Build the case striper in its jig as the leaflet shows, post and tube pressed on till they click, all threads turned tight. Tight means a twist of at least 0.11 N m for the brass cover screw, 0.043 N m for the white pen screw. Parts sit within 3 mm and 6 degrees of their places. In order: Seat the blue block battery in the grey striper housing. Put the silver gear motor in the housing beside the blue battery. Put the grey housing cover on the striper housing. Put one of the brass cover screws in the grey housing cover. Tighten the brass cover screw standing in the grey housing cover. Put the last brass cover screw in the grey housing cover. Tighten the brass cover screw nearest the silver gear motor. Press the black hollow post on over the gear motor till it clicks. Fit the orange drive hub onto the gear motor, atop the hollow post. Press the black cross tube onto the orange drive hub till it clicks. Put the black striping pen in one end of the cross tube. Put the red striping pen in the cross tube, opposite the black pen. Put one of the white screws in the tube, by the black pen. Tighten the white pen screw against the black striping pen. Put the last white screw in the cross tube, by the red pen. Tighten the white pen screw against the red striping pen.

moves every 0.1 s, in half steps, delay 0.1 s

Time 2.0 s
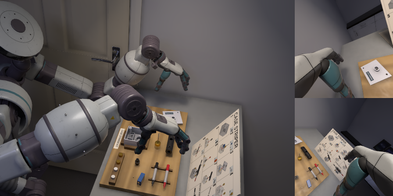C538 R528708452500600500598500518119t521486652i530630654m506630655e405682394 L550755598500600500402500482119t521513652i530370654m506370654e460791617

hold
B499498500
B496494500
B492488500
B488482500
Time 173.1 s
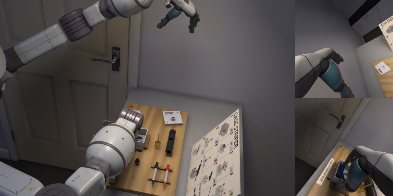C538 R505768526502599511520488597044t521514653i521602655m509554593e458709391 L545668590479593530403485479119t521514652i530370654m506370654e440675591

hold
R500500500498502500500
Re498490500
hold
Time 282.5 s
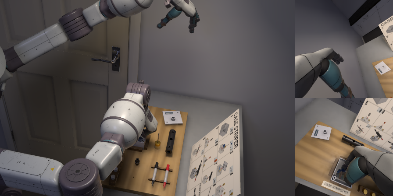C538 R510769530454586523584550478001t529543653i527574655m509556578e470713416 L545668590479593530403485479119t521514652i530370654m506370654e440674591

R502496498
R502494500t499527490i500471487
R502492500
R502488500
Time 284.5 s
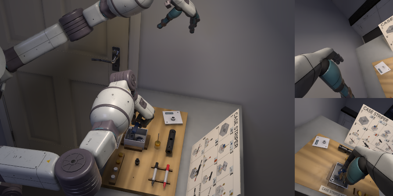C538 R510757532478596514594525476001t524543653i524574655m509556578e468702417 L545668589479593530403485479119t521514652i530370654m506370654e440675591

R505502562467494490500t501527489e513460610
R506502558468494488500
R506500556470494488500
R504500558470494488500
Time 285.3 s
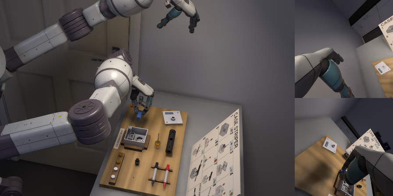C538 R513758554491595470597502478001t523543653i524574655m509556578e471692461 L545668590479593530403485479119t521514652i530370654m506370654e440674591

R505528529491498496500
R504534521
R503536515
R501532506
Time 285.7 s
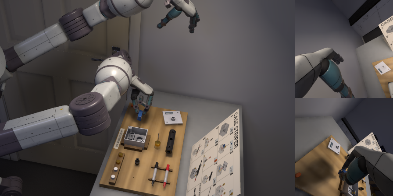C538 R514764559493593464598499479001t523543653i524574655m509556578e470694473 L545668590479593530403485479119t521514652i530370654m506370654e440674591

R499528504500500498500
R500524502
R500524502
R500524500
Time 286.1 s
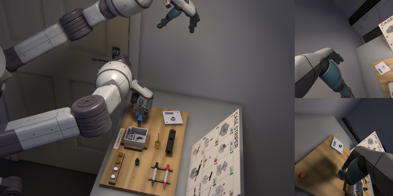C538 R514770560494593464598498479001t523543653i524574655m509556578e470697474 L545668590479593530403485479119t521514652i530370654m506370654e440674591

R500522500e502508502
R500514498e499498504
Re500498502
hold
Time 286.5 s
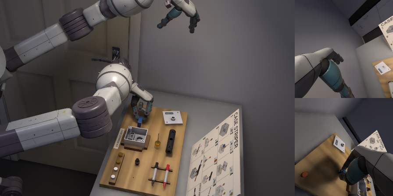C538 R514774560494593464598498479001t523543653i524574655m509556578e471699474 L545668590479593530403485479119t521514652i530370654m506370654e440674591

Rt501527489
hold
R500502500
R500506500
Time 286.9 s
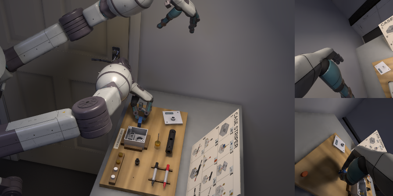C538 R514774560494593464598498479001t522543653i524574655m509556578e471699474 L545668590479593530403485479119t521514652i530370654m506370654e440674591

R500506500
R500506500
R500506502
R500508502
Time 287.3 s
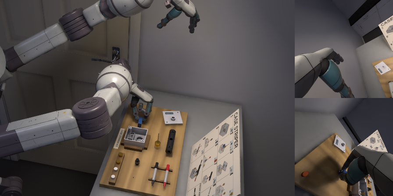C538 R514775560494593465598498479001t521543653i524574655m509556578e471700474 L545668590479593530403485479119t521514652i530370654m506370654e440674591

hold
hold
hold
Rt501514496i503485495
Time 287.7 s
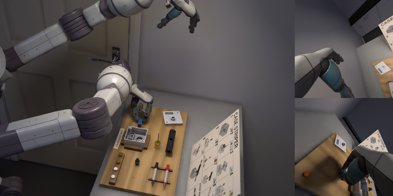C538 R514776560494593465598498479001t521543653i524574655m509556578e471700475 L545668590479593530403485479119t521514652i530370654m506370654e440674591

Rt500501500i500499500
Rt500499500i500501500
R500500500
Rt500500499i500500499
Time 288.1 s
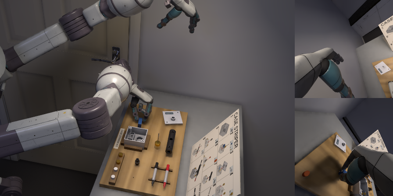C538 R514776560494593465598498479004t521541653i524576656m509556578e471700475 L545668590479593530403485479119t521514652i530370654m506370654e440674591

Rt500500499i499501500
Rt500496500i499505500m500500501
Rt501491500i499509499m500500502
Ri499507499m500498508
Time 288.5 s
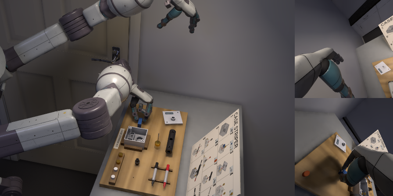C538 R514776560494593465598498479008t521539653i523579655m509556579e471700475 L545668590479593530403485479119t521514652i530370654m506370654e440674591

Rt500496501i499503500m500499505
Rm500499508
Ri500499500m500500507
R500494500m500500507
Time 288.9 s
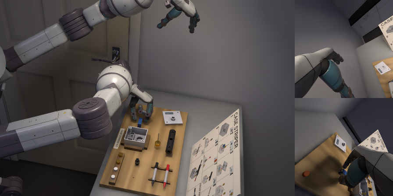C538 R514776560494593465598498479016t521532654i523584655m509554588e471700475 L545668590479593530403485479119t521514652i530370654m506370654e440674591

R500486502m500500503
R500478502m500500502
R500476502502498500500
R500474500506494501500
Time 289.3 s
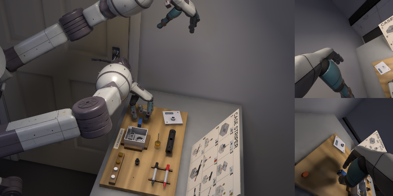C538 R514773560494593465598498479016t521533654i523584655m509554593e471699474 L545668590479593530403485479119t521514652i530370654m506370654e440674591

R499474496512488502500
R499474492520482504500e505482440
R500474488526478505500e506488420
R498472487528474505500
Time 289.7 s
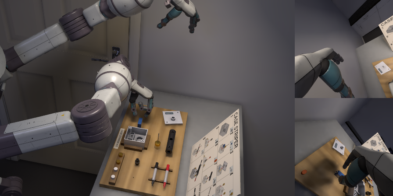C538 R514768560496596474599501488016t521533654i523584655m509554593e471696467 L545668590479593530403485479119t521514652i530370654m506370654e440674591

R498474487528472503500
R498472487528474501500
R498476487529474499500
R498480489524478500500
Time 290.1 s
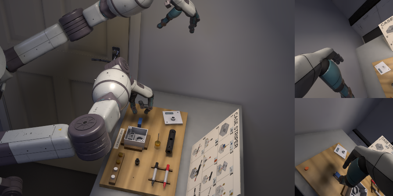C538 R514762558498600492600503508016t521533654i523584655m509554593e472697449 L545668590479593530403485479119t521514652i530370654m506370654e440675591

hold
hold
R501500504500500500500
R502500502
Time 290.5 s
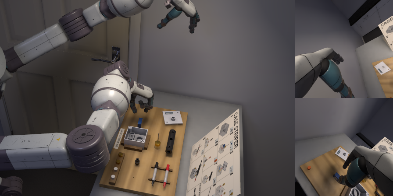C538 R513760558498600500599502515016t521533654i523584655m509554593e472699439 L545668590479593530403485479119t521514652i530370654m506370654e440675591

Rt500499500i500502501m500500501
Rt500489501i500514502m499501513
Rt500473502i504529502m498515539
Rt500462499i509537499m497550555
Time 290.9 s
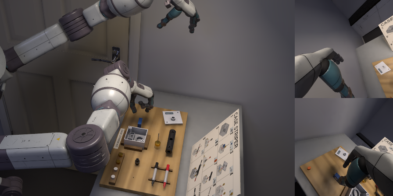C538 R514760558499600500599501515027t521526654i523593657m508554603e472699439 L545668590479593530403485479119t521514652i530370654m506370654e440675591

Rt500466497i507526498m501572543
Ri507516497m502550519
Rt500491498i504507498m503528502
Rm501511499
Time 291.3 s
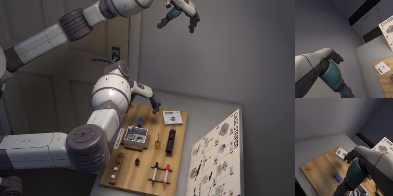C538 R514760558499600500599501515116t521488652i532627654m508621655e472699439 L545668590479593530403485479119t521514652i530370654m506370654e440675591

hold
Rm500503500
R500500500500486500500t500503501i500497500m500495500
R500502500500462500500t500506501i500493500m500491500e498508467
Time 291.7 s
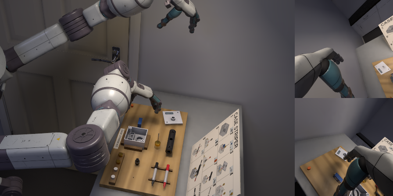C538 R514760558499600500599501516119t521486652i534628654m509630654e472699439 L545668590479593530403485479119t521514652i530370654m506370654e440675591

R498504498502440500500t500509501i500491500m500488500
R499504496502426500500t500510501i500493499m500489501
R499506496502420500500t500510500i500493499m500489500e496528444
R503504496502420500500t500511500i500492500m500489500e495518459
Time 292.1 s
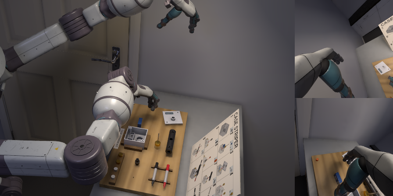C538 R513761558499600499583501556098t521497653i533616655m509615655e472703431 L545668590479593530403485479119t521514652i530370654m506370654e440674591

R500504498502420500500t500510500i500490500m500489500
R500506498502422502500t500510500i500490500m500489500
R500504500502424502500t500511500i500489500m500489500
R502504500502422502500t500510500i500489500m500490500e511586516
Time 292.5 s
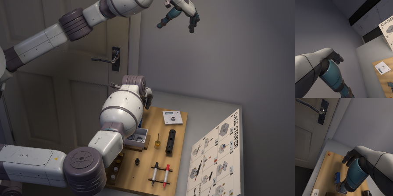C538 R513761557500600499541501591071t521511653i533604655m509601655e471709425 L545668590479593530403485479119t521514652i530370654m506370654e440675591

R502504500502418502500t500509500i500489500m500490500e515616541
R500508500502414502500t500509500i500490500m500490500e515608564
R500508500500408502500t500509500i500490500e512566579
R500506500500404502500t500510500i500494500m500495500e510526591
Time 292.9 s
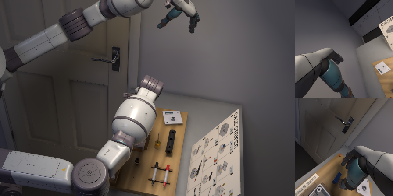C538 R514762557500600501483499599046t521523653i533590655m509588655e474729432 L545668590479593530403485479119t521514652i530370654m506370654e440675591

R498504500498404502500t500509500i500494500m500496500
R498504500498408500500t501504499i500496499m500496499e506482603
R498504500498414500500t500500499i500499500m500499500
R500504500498422500500t500502500i500499500m500499500
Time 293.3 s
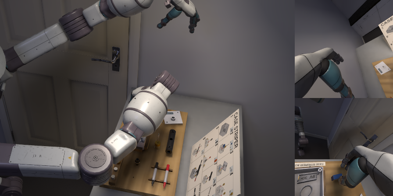C538 R513763557500600501426499568031t522531653i533582654m509583654e476731450 L545668590479593530403485479119t521514652i530370654m506370654e440674591

R498506500496430501500t500509499i500496499m500497499e494470588
R500508500496442501500t500499500i500499500m501500500e493460572
R500514500496456499500t500499500i500501500m500501500e494470554
R500520500498468500500e495484538
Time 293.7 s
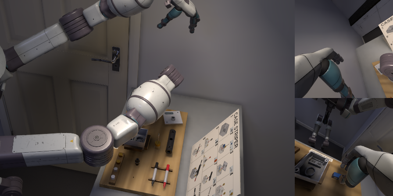C538 R513765556499600501404499528027t521534653i533581654m509582654e475726466 L545668590479593530403485479119t521514652i530370654m506370654e440674591

Re497488518
R500504498498494500500
hold
hold
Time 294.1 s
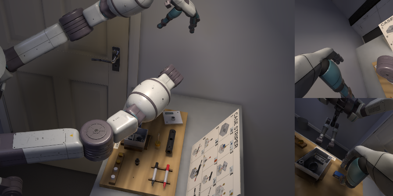C538 R513767556499600500402499517029t521533653i533582654m509583654e474723471 L545668590479593530403485479119t521514652i530370654m506370654e440674591

R500510500
R498522500
R498530500
R500526500
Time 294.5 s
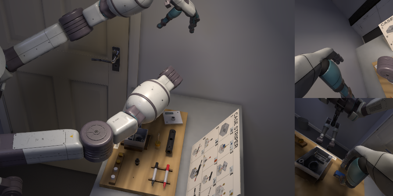C538 R513770556499600500402499517029t521533653i533582654m509583654e474725471 L545668590479593530403485479119t521514652i530370654m506370654e440674591

R500522500
R500518500
hold
hold
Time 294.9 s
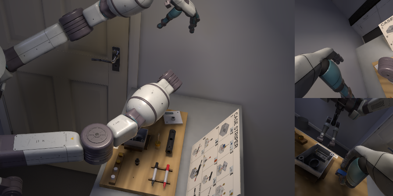C538 R513774556499600500402499517029t521533653i533582654m509583654e474728470 L545668590479593530403485479119t521514652i530370654m506370654e440674591

R500500500
hold
Rt500501500i500499500m500499500
Rt500504500i500496500m500496500
R502498500
Rt500504500i500496500m500496500
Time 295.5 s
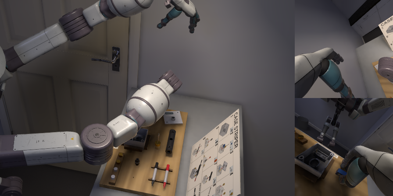C538 R513775556499600500402499518025t521535653i533580654m509581654e474728470 L545668590479593530403485479119t521514652i530370654m506370654e440674591

Rt500503500i500496500m500496500
Rt500503500i500496500m500496500
Rt500503500i500496500m500496500
Rt500503500i500496500m500496500
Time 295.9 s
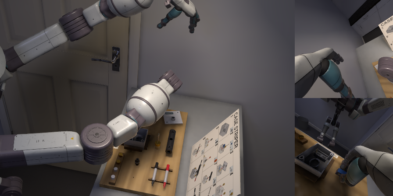C538 R513774556499600500402499518016t522539653i533575654m509576654e474728471 L545668590479593530403485479119t521514652i530370654m506370654e440674591

Rt500498500i500495500m500496500
Rt500502499i500499499m500499499
Rt501510497i499497498m500497498
Rt501518495i499496498m500495497
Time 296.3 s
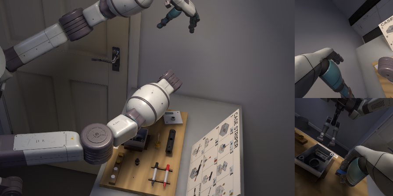C538 R513774556499600500402499517014t522538653i534572654m509573654e474728471 L545668590479593530403485479119t521514652i530370654m506370654e440674591

Rt501518495i499493498m500494497
Rt501516496
R500498500m499493497
R500484500500502500500
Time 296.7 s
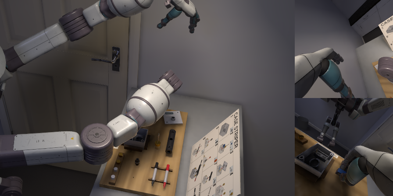C538 R513774556499600500402499518012t522541653i534573654m509574654e474728471 L545668590479593530403485479119t521514652i530370654m506370654e440674591

R500468498500504500500e501478494
R499460496500512500500
R497464493500524500500
R498474487500540502500
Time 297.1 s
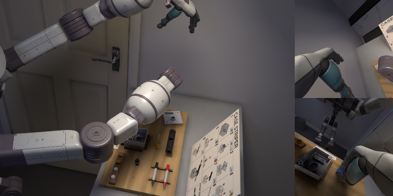C538 R513768556499600500403499523011t522541653i534573654m509574654e475725469 L545668590479593530403485479119t521514652i530370654m506370654e440674591

R497480481501554504500
R496488477501568504500e505504393
R494488475501578504500e501502380
R495486473501586506500e495500373
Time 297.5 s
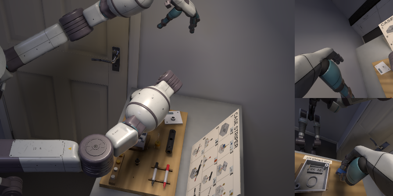C538 R512765552498600499420498560011t522541653i534573654m509574654e476725454 L545668590479593530403485479119t521514652i530370654m506370654e440675591

R493486472501592506500e486496365
R493486470501594506500e479484368
R491488470499594506500e475470382
R493488472499592506500e472458397
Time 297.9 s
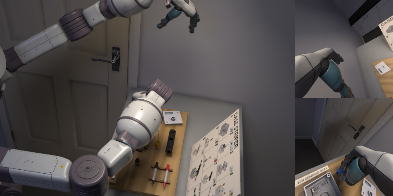C538 R511762547494600500472498596011t522541653i534573654m509574654e474723429 L545668590479593530403485479119t521514652i530370654m506370654e440675591

R492492474499588506500e471450413
R494494475497584506500e472442432
R494496475495580507500e474438451
R494496477495580505500e476432465
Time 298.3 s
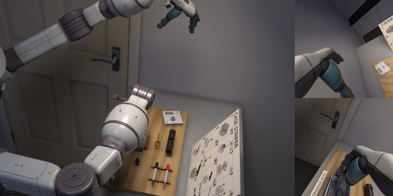C538 R510760542490599502532501595011t522541653i534573654m509574654e468713412 L545668590479593530403485479119t521514652i530370654m506370654e440675591

R494500477493578505500e481436482
R494498477493578505500e485438495
R494500475491580506500e490446508
R496498475489584506500e495446526
